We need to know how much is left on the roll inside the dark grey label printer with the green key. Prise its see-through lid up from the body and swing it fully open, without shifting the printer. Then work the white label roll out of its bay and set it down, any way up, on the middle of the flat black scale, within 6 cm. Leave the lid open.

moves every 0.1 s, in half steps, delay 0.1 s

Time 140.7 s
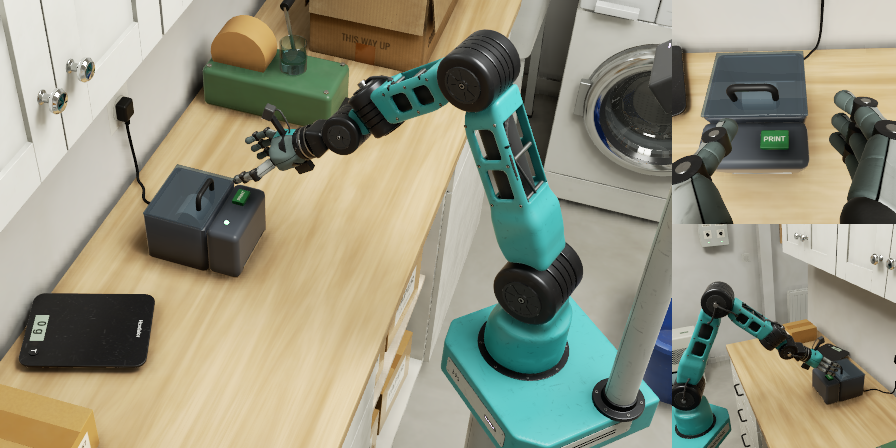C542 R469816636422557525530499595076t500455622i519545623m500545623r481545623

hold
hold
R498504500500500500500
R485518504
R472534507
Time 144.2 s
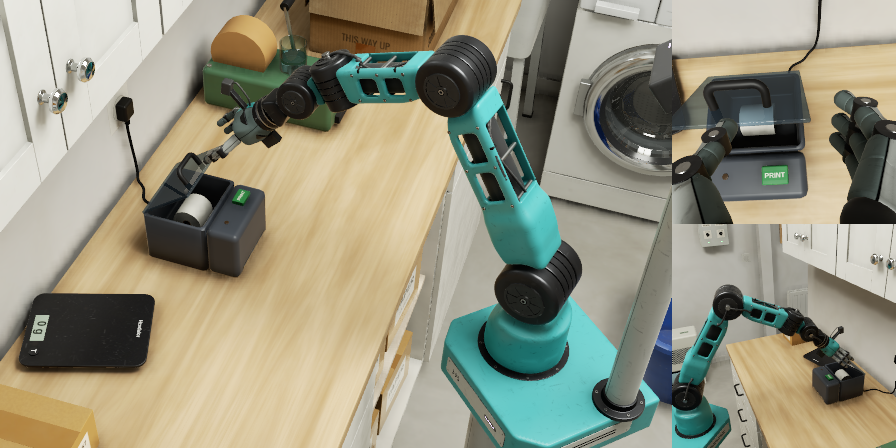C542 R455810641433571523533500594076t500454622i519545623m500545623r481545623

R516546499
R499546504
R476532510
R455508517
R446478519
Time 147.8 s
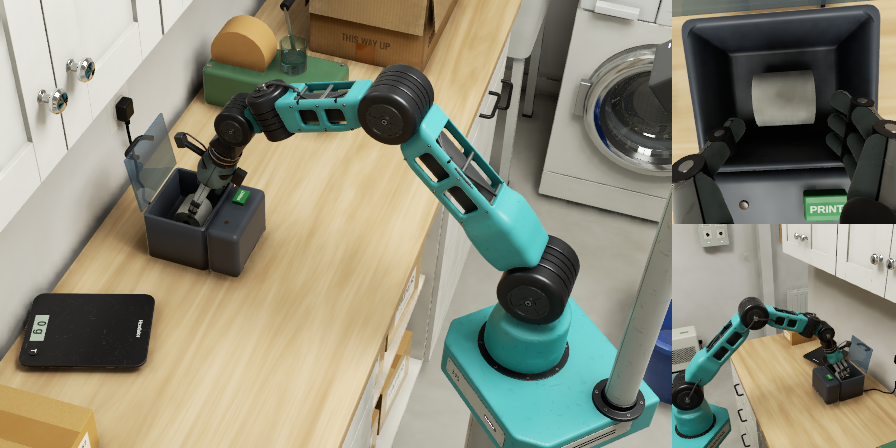C542 R446836631465593512532500595063t500463622i519540623m500540623r481540623

R489528504
R491526505
R494514501
R498504500
hold
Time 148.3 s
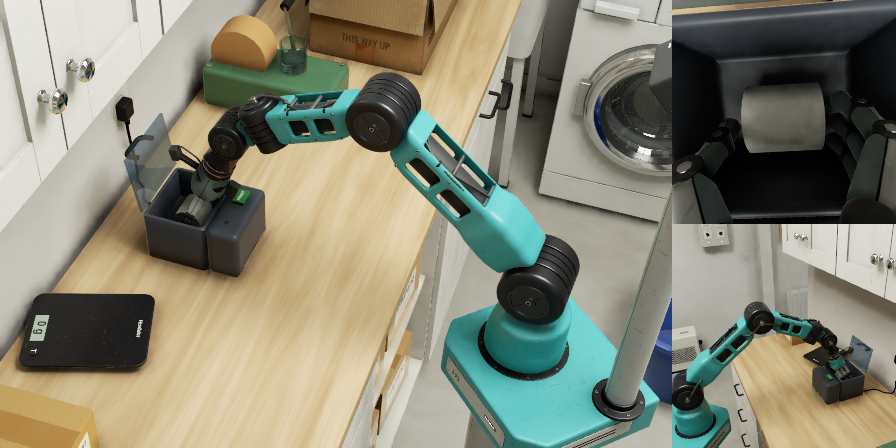C542 R443843632464593512532500595071t500457622i519542623m500542623r481542623

hold
Rt500506500i500497500m500497500r500497500
Rt500507500i500495500m500495500r500495500
hold
Rt500503500i500495500m500495500r500495500
Ri500495500m500495500r500495500
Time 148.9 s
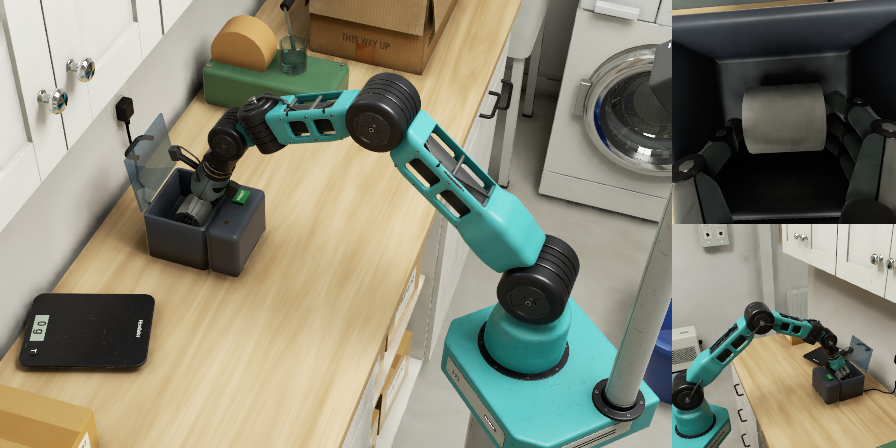C542 R443843632464593512532500595062t500462622i519538623m500538623r481538623

Ri500495500m500495500r500495500
Rt500502500i500495500m500495500r500495500
Rt500504500i500495500m500495500r500495500
Rt500505500i500495500m500495500r500495500
Rt500500501i500495500m500495500r500495500
Rt500503500i500499500m500499500r500499500
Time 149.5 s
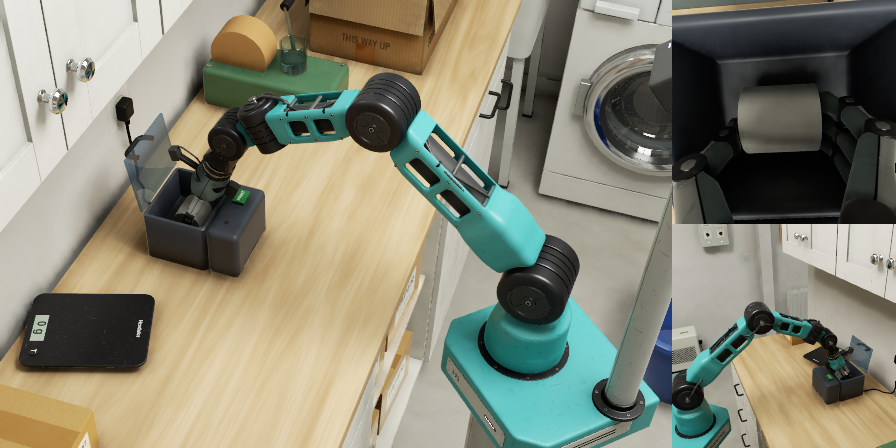C542 R443843632464593512532500595054t500463622i519532623m500532623r481532623

Rt500510499i500497499m500497499r500497499
Rt500516498i500495499m500495499r500495499
Rt500516498i500494499m500494499r500494499
R502488500t500516498i500492499m500492499r500492499
R504468501
R504448499
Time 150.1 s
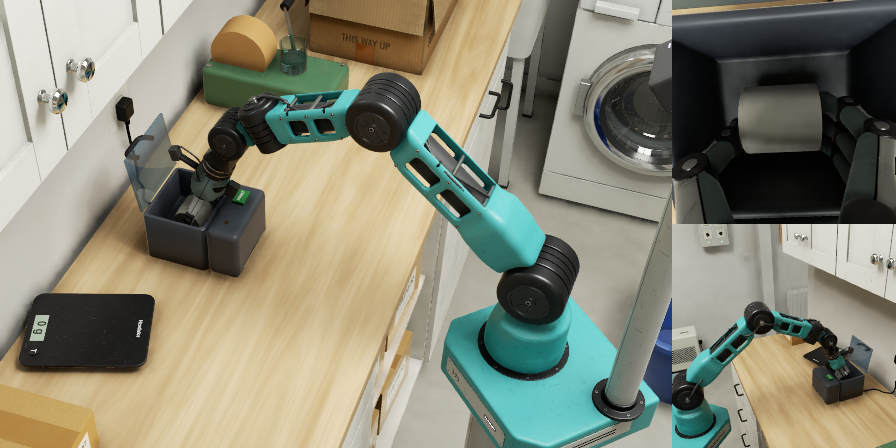C542 R443842632464593512532500595052t500465622i519531623m500531623r481531623

R507434497
R513422494
R519410493
R512416480499496504500
R491432456502492511500
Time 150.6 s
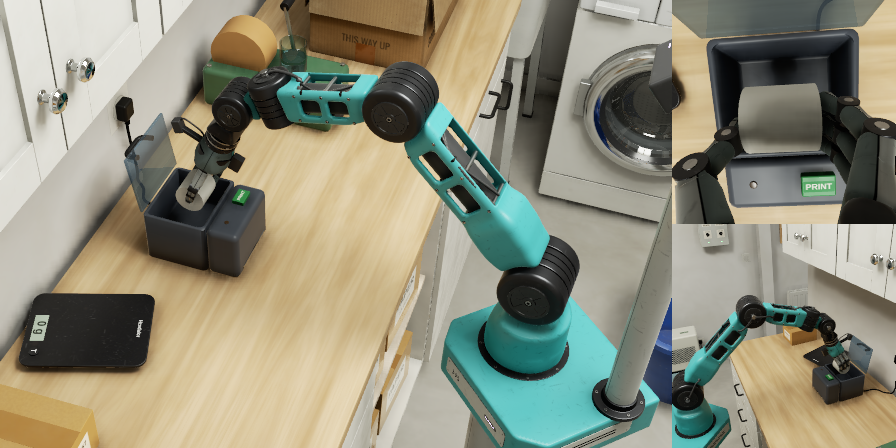C542 R446823631464593512532500595051t500465622i519531623m500531623r481531623

R470462436503488517500
R455494421502486523500
R447516418504484525500
R445522418504484525500
R443524417504484525500
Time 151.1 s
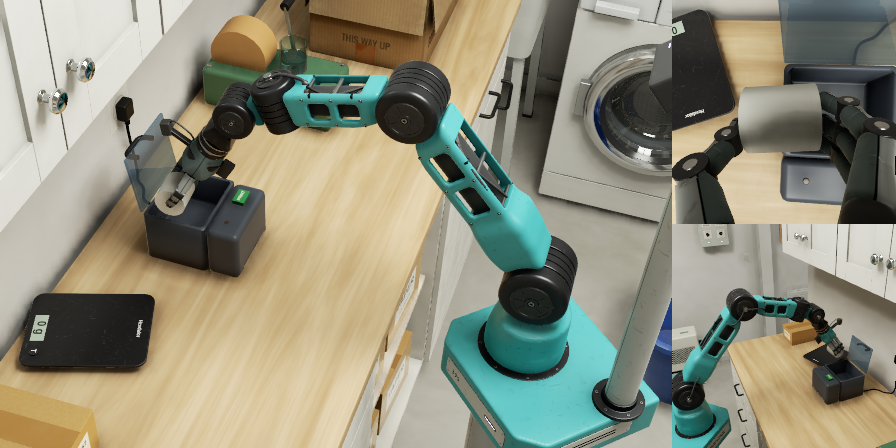C542 R437815613448585510521502598051t500465622i519531623m500531623r481531623

R445522418504484525500
R445522418504484525500
R445526420504484523500
R448530424503486521500
R451534429501490516500
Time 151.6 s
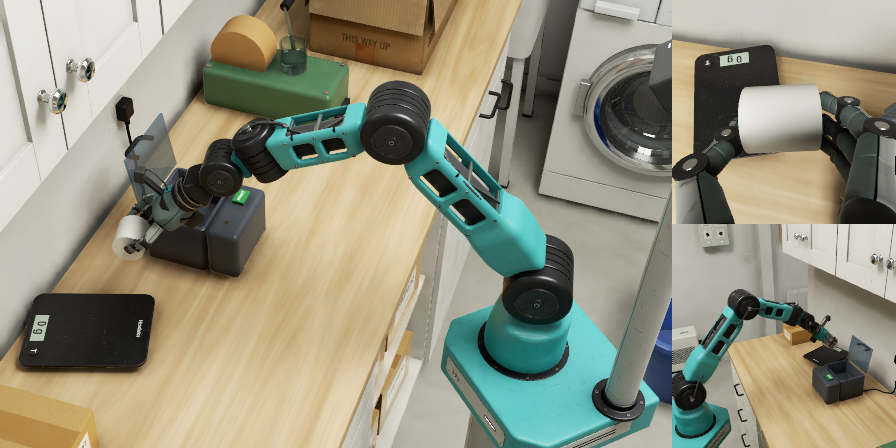C542 R421822591429571504506501600051t500465622i519531623m500531623r481531623

R456538438500494510500
R461544443501496506500
R468544452
R474536463
R484522477
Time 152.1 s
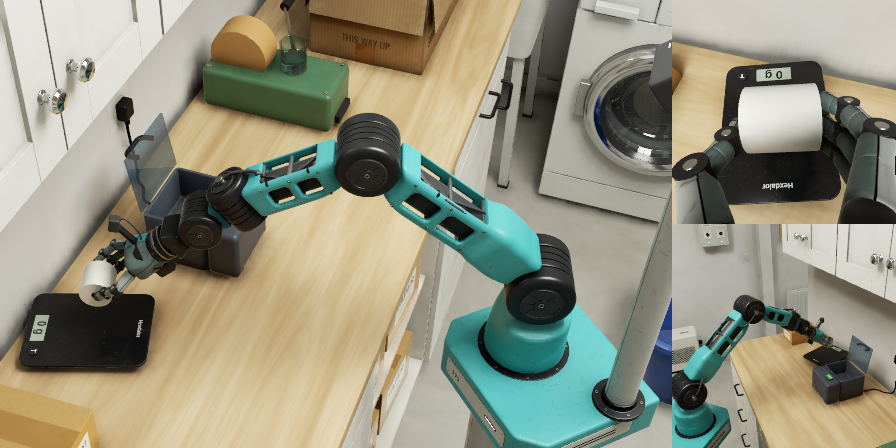C542 R409833574423564500500500600051t500465622i519531623m500531623r481531623

R495510491
hold
hold
R500500500
R500510500
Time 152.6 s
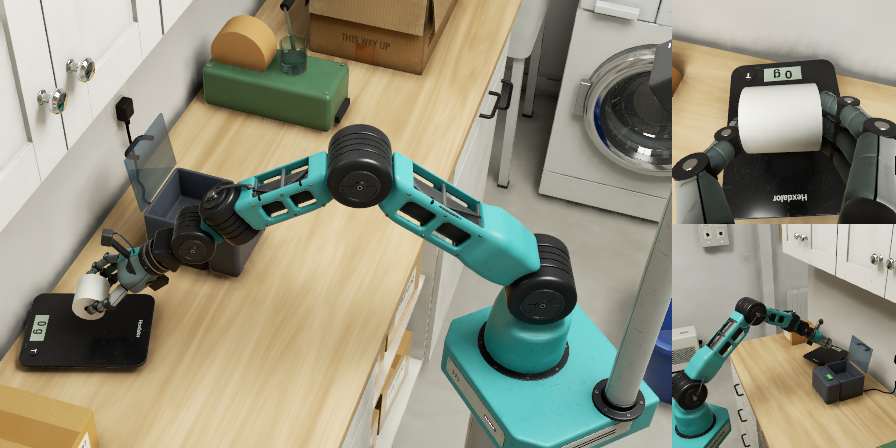C542 R407836571423564500500500600051t500465622i519531623m500531623r481531623

R502528502
R502542502
R502546502
R502540502
R502528502
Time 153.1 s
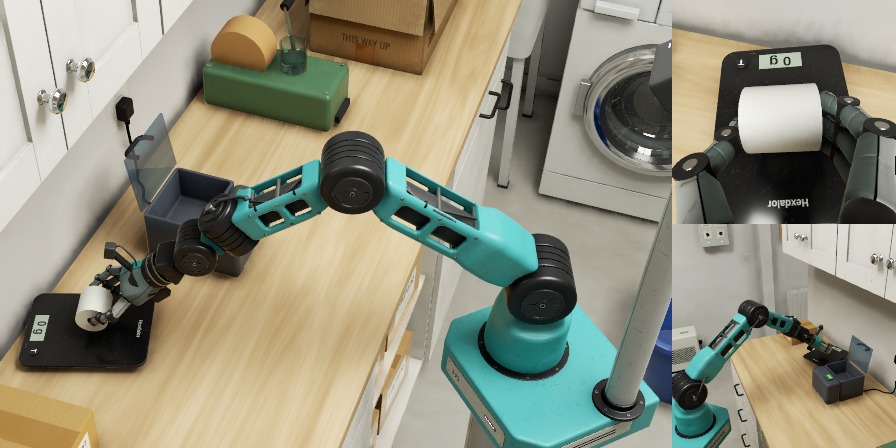C542 R408845571423564500500500600051t500465622i519531623m500531623r481531623

R502518500
R500516500
R500512500
hold
hold
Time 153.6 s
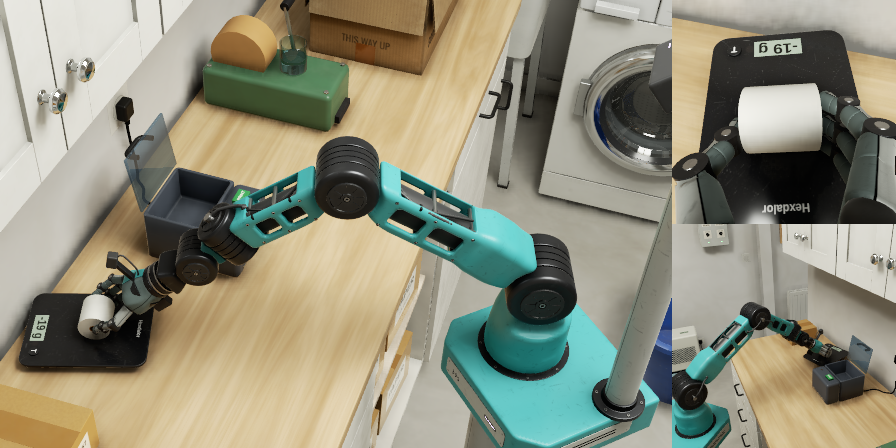C542 R408849572423564500500500600051t500465622i519531623m500531623r481531623

hold
R500502500t500508499i500496499m500496499r500496499
Rt500499500i500499500m500499500r500499500
Ri500501500m500501500r500501500
hold
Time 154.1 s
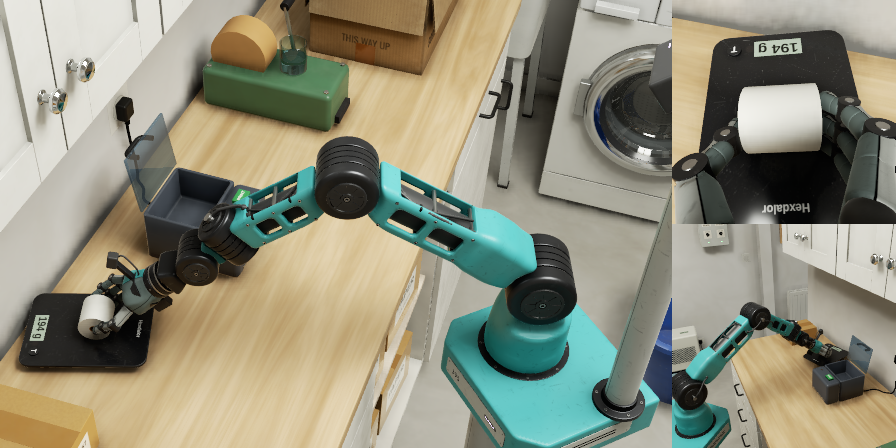C542 R408850572423564500500500600053t500463622i519531623m500531623r481531623

Rt500499500i500501500m500501500r500501500
Ri500502500m500502500r500502500
R508492499t500495500i500506500m500506500r500506500
R518482499t500492500i500509500m500510500r500510500
R526470500t500489500i500512500m500512500r500512500
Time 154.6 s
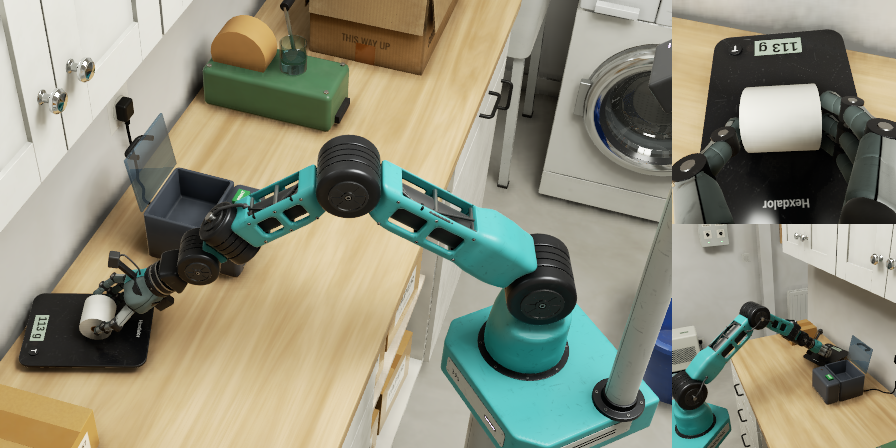C542 R409848571423564500500500600060t500461622i519535623m500535623r481535623

R535460500t500488500i500512500m500512500r500512500
R540446501t500487500i500512500m500512500r500512500
R545436500t500487500i500512500m500512500r500512500
R547432500i500510500m500510500r500510500
R547432500
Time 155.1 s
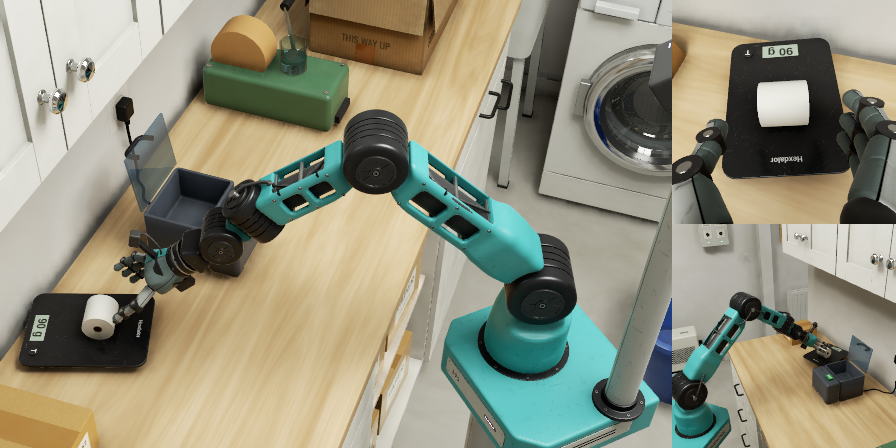C542 R420835571423564500500500600094t500444622i519553624m500553624r481553624

R536446500
R524462500t500500499
R512482502
hold
R500500500
